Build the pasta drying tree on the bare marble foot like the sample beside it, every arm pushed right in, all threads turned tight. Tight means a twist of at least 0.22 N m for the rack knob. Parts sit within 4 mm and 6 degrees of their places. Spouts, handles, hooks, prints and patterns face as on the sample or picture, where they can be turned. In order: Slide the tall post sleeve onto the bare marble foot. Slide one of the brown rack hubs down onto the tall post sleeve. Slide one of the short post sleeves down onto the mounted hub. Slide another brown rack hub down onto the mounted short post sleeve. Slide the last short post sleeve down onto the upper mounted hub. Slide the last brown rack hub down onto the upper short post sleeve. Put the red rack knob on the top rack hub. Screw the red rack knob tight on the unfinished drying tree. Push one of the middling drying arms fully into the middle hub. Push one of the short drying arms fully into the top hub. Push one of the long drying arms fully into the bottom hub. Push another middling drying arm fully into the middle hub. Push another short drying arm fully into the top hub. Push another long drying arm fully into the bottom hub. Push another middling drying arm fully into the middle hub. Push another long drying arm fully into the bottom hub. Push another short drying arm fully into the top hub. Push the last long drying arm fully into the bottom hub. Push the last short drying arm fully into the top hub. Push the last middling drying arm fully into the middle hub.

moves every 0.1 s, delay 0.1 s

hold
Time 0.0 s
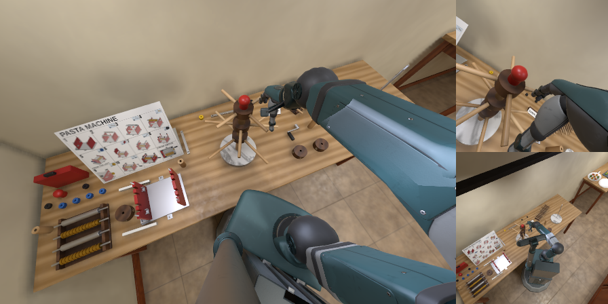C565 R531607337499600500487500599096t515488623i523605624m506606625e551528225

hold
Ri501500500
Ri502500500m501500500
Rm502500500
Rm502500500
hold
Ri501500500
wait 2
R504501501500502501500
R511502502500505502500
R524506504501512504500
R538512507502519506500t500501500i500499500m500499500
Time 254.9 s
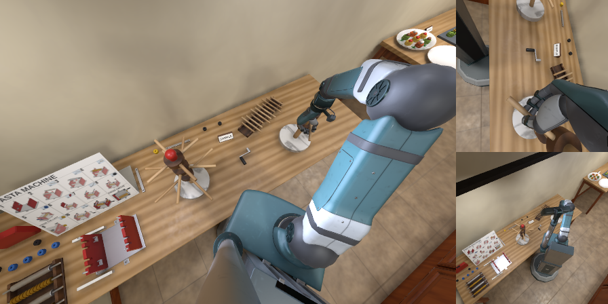C565 R596659353557580480425560527007t515536624i524557625m507557625e566546293

R507495498500488500500
R503498500501497500500
R495505505500511500500
R499502503500502500500
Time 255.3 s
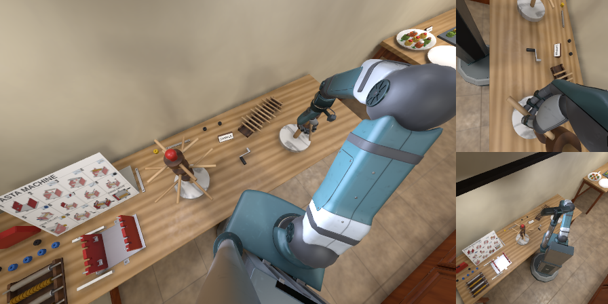C564 R596659353557580481424560526006t516536624i525556625m507557625e567546294

R506495499500489500500
R502497500501498500500
R496504504500510500500
R499502503500502500500
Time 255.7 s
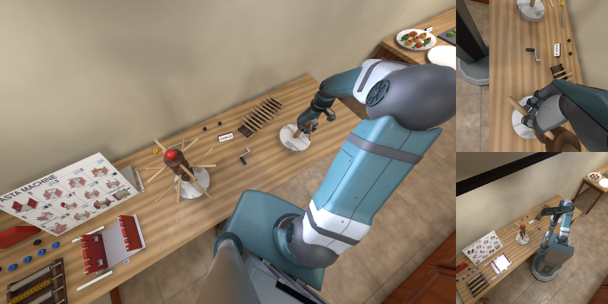C564 R596659353557580481425560526006t516536624i525556625m507557625e566546294

R506496499500490500500
R503498500501498500500t500523490i497489496m498490495
R496504504500510500500
R499501503500501500500
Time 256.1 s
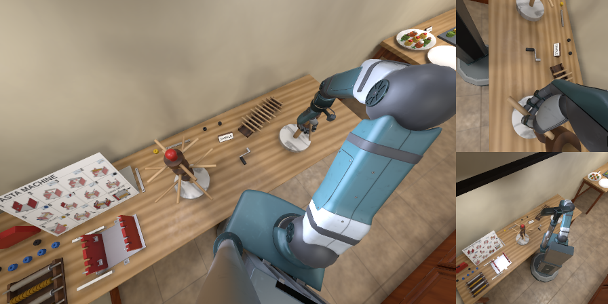C564 R596659354557580480425560527006t516536624i525556625m507557625e567546294

R506495499500489500500
R503498500501498500500
R496504504500510500500
R499501503500502500500
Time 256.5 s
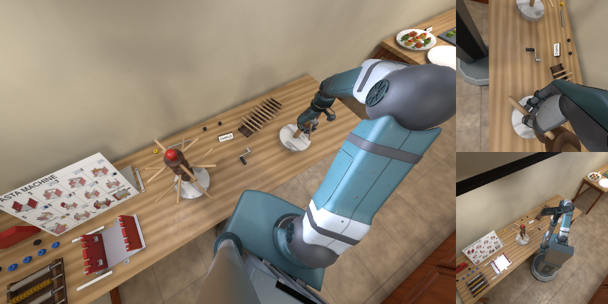C564 R596659354557580480425560527006t515536624i524557625m506558625e567546294

R505496499500490500500
R502498500500497500500
R497504504500509500500
R500501503500502500500
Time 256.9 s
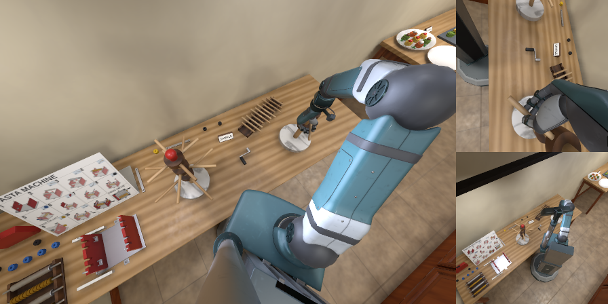C564 R596659354557580480425560526006t515536623i524557625m506558625e567546294

R505495499500490500500
R502497500501497500500
R497503504501509500500
R500501503500502500500
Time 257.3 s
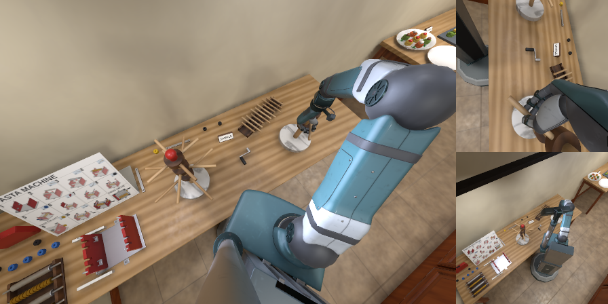C564 R596659354557580480425560526006t515537623i524557625m506558625e567546294

R505496499500490500500
R502498500500497500500
R497503504500509500500
R499501503500502500500
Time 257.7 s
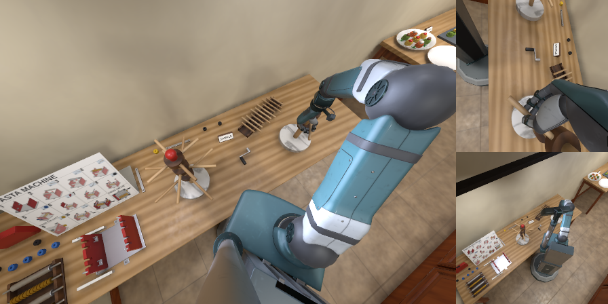C564 R596659354557580480425560526006t515537623i524557625m506558625e567546294

R505496499500491500500
R502498500501497500500
R497503504501508500500t500521491i497488495
R500501502500501500500
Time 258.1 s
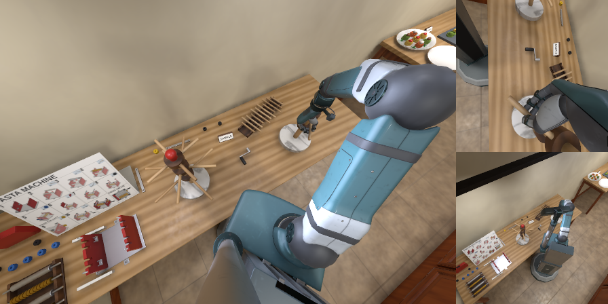C564 R596659354557580480425560527006t515537623i524557625m506558625e567546294

R505496499500491500500
R502498501500498500500
R497503504500508500500
R500501502500501500500
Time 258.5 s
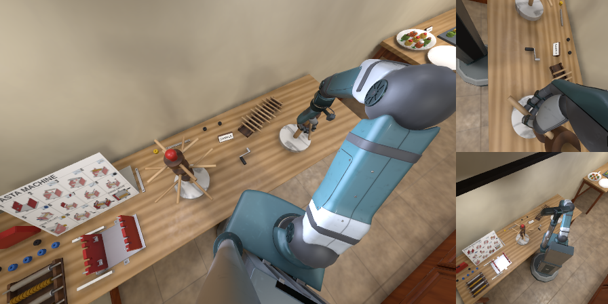C564 R596659354557580480425560527006t515536623i524557625m506558625e567547294

R505496499500491500500
R502498500501498500500
R497503504500508500500
R499501502500501500500
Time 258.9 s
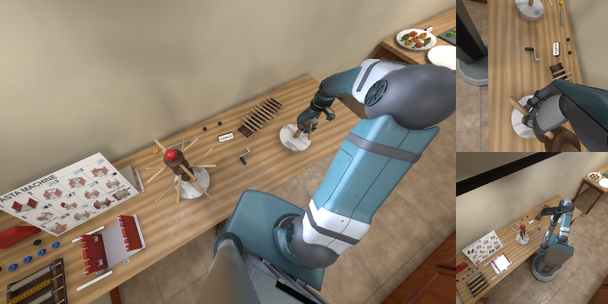C564 R597659354557580480425560527006t515536623i524557625m506557625e567547294

R504496499500491500500
R503498500500497500500
R498503503500507500500
R498502503500505500500
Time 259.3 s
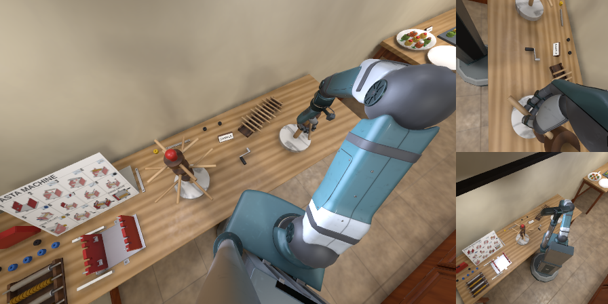C564 R597659354557580480425560526006t515536623i524557625m506557625e567547294

R501499501500498500500
R502498500501496500500
hold
R501499501500499500500
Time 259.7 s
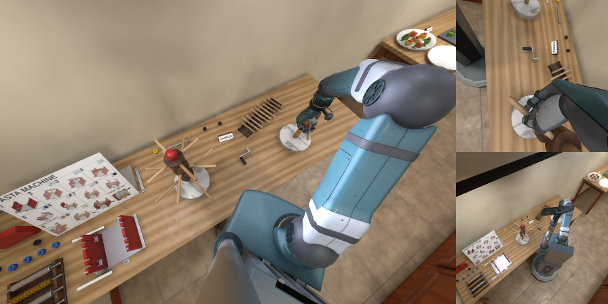C565 R596660354556580479425560528006t515536623i524557625m506557625e567547294

hold
hold
R503498500500497500500
R504498501500496500500t499522491m500489495
R500501503500502500500
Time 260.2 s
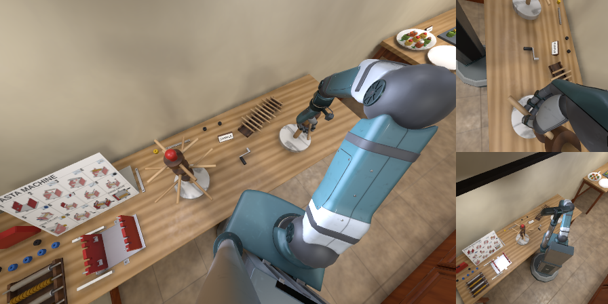C565 R597659354557580480425560526006t515536623i524557625m506557625e567547294

R497503505500508500500
R501500503500500500500
R506496500500491500500
R503498502501498500500
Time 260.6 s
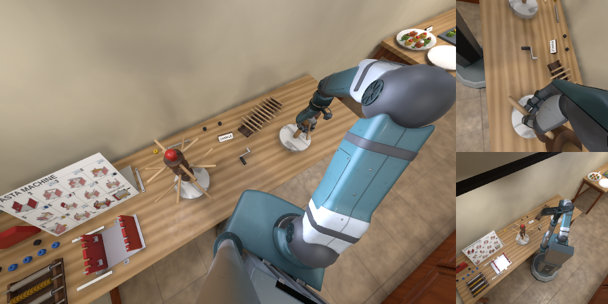C565 R596660355556580478425560528006t515536623i524557625m507557625e567547295

R497503504501507500500
R500501503500501500500
R505497500500492500500
R502498501500498500500
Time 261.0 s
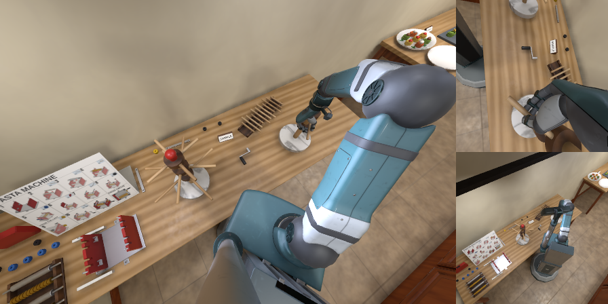C565 R596660355556580478425560529006t515536623i524557625m507557625e567547295

R497502504500507500500
R500501503500501500500
R505497500500492500500
R502499501500498500500
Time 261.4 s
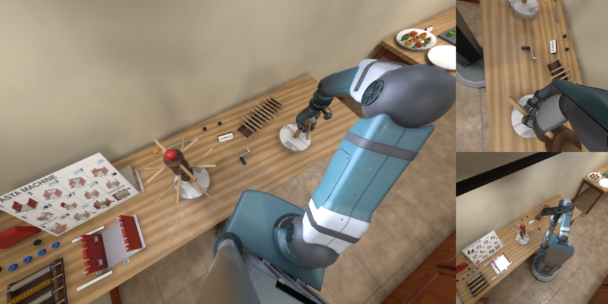C565 R596660355556580478425560528006t515536624i524557625m507557625e567547295

R498503504500507500500
R500501503500501500500
R504496500501492500500
R502498501501498500500
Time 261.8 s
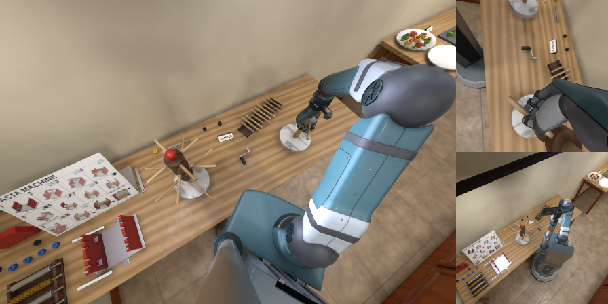C565 R596660355556580478425560528006t515536624i524557625m507557625e567547295

R498503504500507500500
R500501503500501500500
R504497500500492500500
R502498501500498500500
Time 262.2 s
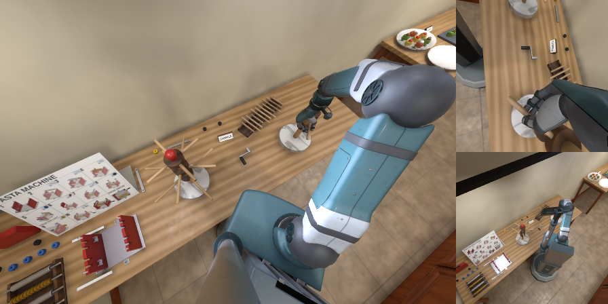C565 R596660355556580478425560529006t515536624i524557625m507557625e567547295

R498502504500506500500
R500501503500500500500
R504497500500492500500
R502499501500498500500
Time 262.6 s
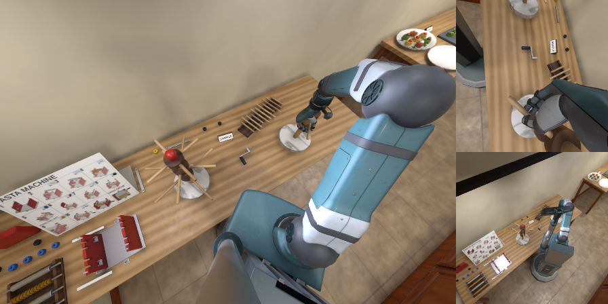C565 R596660355556580478425560528006t515536624i524557625m507557625e567548295

R498502504500507500500
R500500502500501500500
R504497500501492500500
R502499501501498500500
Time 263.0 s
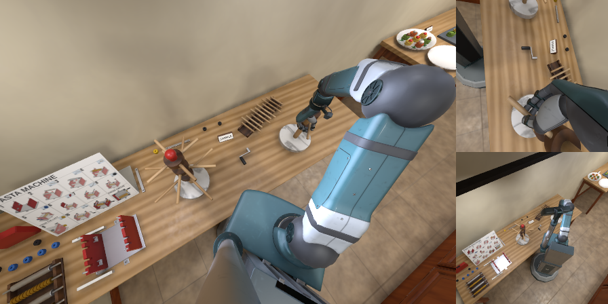C565 R596660355556580478425560528006t515536624i524557625m507557625e567548295

R498502504500507500500
R500501503500501500500
R504497500500492500500
R502499501500498500500
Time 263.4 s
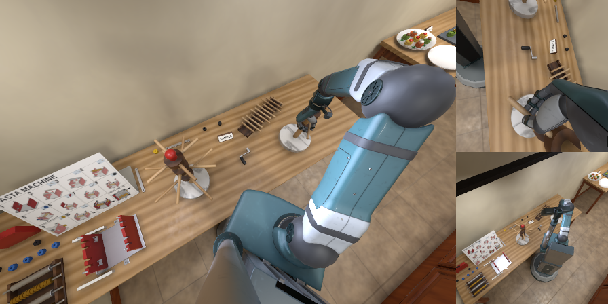C565 R596660356556580478425560528006t515536624i524557625m507557625e567548295

R498503503500507500500
R500501502500501500500
R504497500500492500500
R502498501500498500500
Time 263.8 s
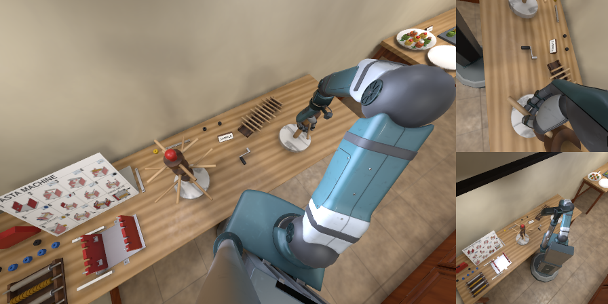C565 R596660355556580478425560528006t515536624i524557625m507557625e567548295

R498502503500506500500
R500501502500501500500
R504497500501493500500
R502499501501498500500
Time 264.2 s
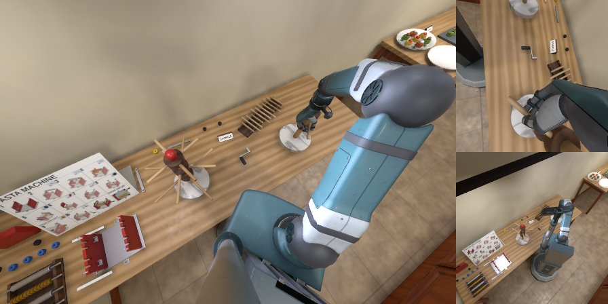C565 R597660356556580478425560528006t515536624i524557625m507557625e567548295

R498502503500506500500
R500501502500501500500
R504497500500492500500
R502498501500497500500
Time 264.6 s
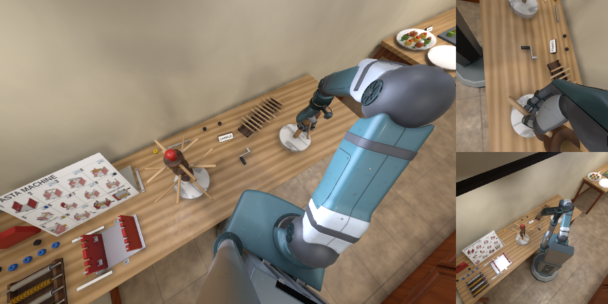C565 R597660356556580478425560529006t515536624i524557625m507557625e567548295

R498502503500506500500
R499502503500504500500
R501500501500498500500
R502499501500497500500
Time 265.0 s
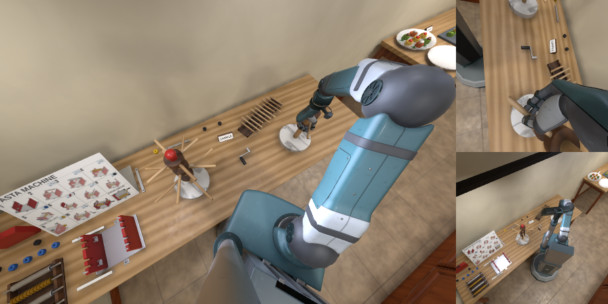C565 R596660356556580478426560529006t515536624i524557625m507557625e567548295

R502499501500498500500
hold
hold
R502499501500497500500
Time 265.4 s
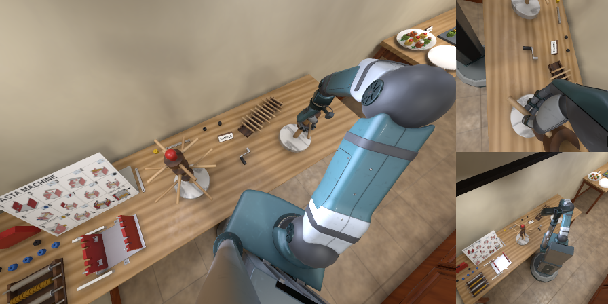C565 R597660356556580479425560527006t515536624i524557625m507557625e567548295

R503498501
R500500503500502500500
R498502504500506500500
R501500502501499500500
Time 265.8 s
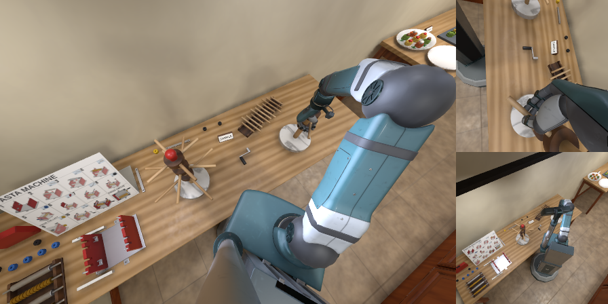C564 R597660356556580478425560528006t515536624i524557625m507557625e567548296

R504497500501492500500
R502499502500498500500
R498502504500506500500
R500501503500501500500
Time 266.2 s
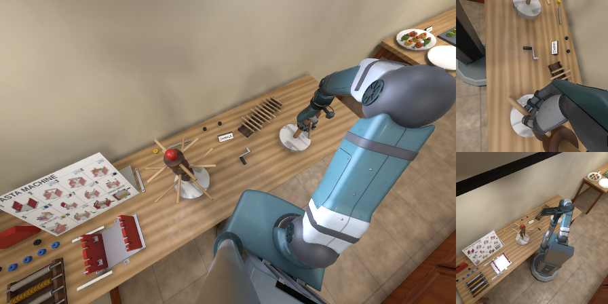C564 R597659356556580479425560528006t515536624i524557625m507557625e567548295

R504498500500493500500
R502499501500498500500
R499502504500506500500
R500501503500501500500i498490496
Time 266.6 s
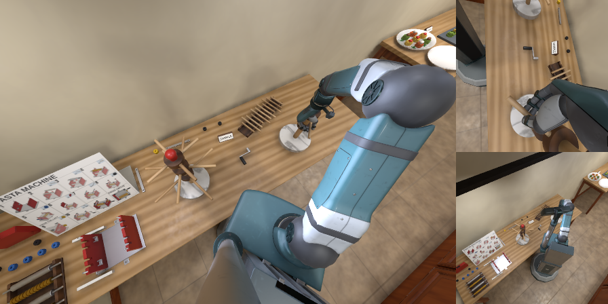C564 R597659356556580479425560528006t515536624i524557625m507557625e567548295

R504498500501493500500
R502499501501498500500
R498502504500506500500
R500500503500500500500
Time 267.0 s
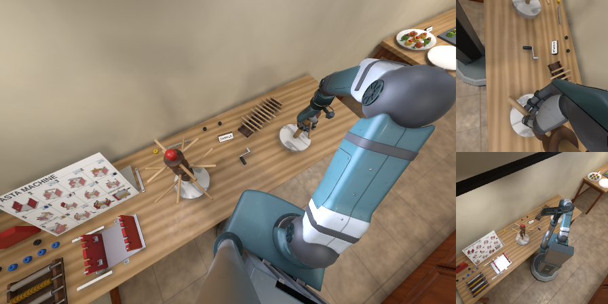C564 R597659356556580479425560528006t515536624i524557625m507557625e567548295

R504497500500493500500
R502499501500498500500
R499503503500506500500
R500501502500501500500
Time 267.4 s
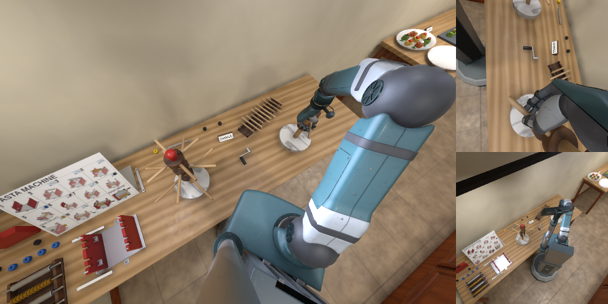C564 R597659357556580479425560528006t515536624i524557625m507557625e567548296

R503497500500493500500
R502499501501498500500
R499502503500506500500
R500501502500501500500
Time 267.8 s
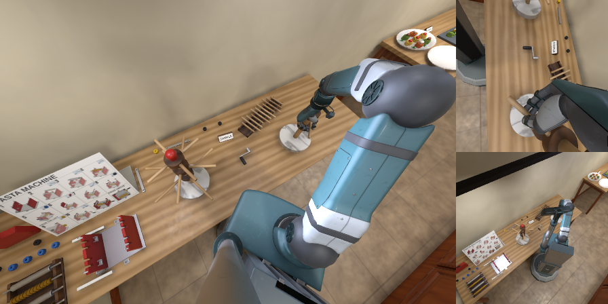C564 R597659357556580479425560528006t515536624i524557625m507557625e567548296

R503498500500493500500
R502499501500498500500
R499502503500506500500
R500501502500501500500
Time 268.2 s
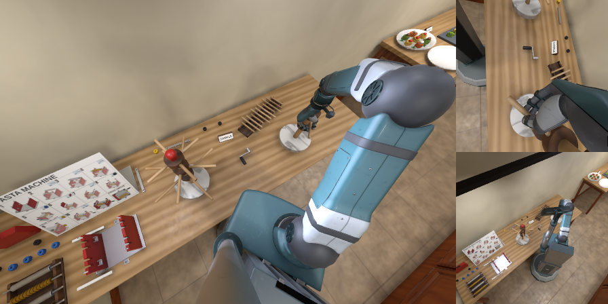C564 R597659357556580479425560528006t515536624i524557625m507557625e567548296

R503497500500493500500
R502499501501498500500
R499502503501505500500
R500501503500500500500
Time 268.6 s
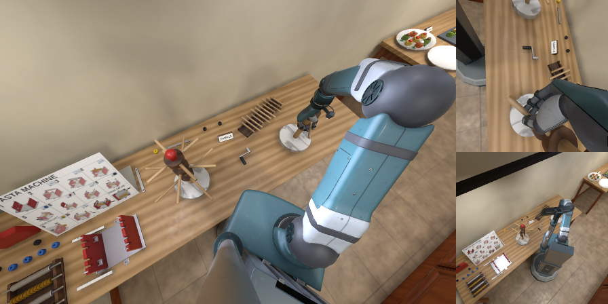C564 R597659357556580479425560528006t515536623i524557625m507557625e567548296

R503498501500494500500
R502499501500499500500
R499502503500505500500
R501501502500500500500
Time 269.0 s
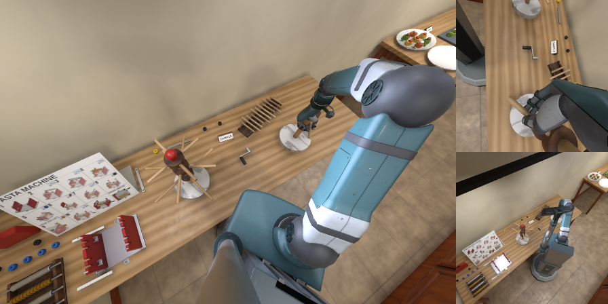C564 R597659357556580479425560528006t515536623i524557625m507557625e567548296

R503497500500493500500
R502498501500498500500
R499502503500506500500
R499502503500503500500
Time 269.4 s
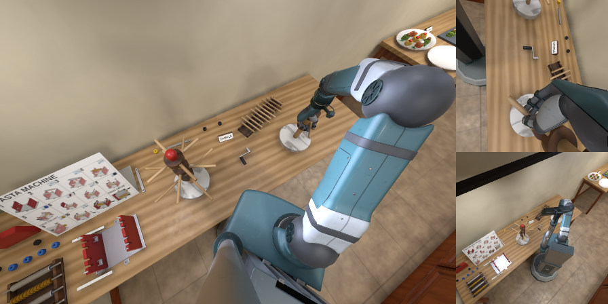C564 R597659357556580479425560527006t515536623i524557625m507557625e567548296

R501500502500498500500
R502498501501497500500
hold
hold
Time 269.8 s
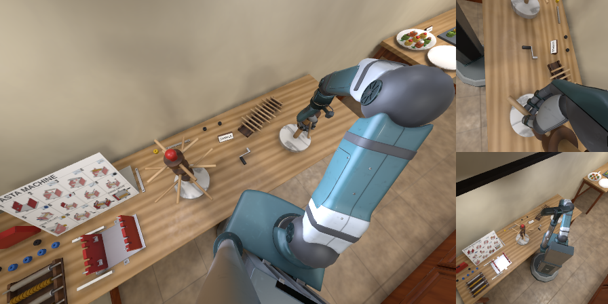C565 R597659357557580479425560527006t515536623i524557625m507557625e567548296

hold
R502499501500497500500
R503499501
R500500503500502500500
R498502504500505500500
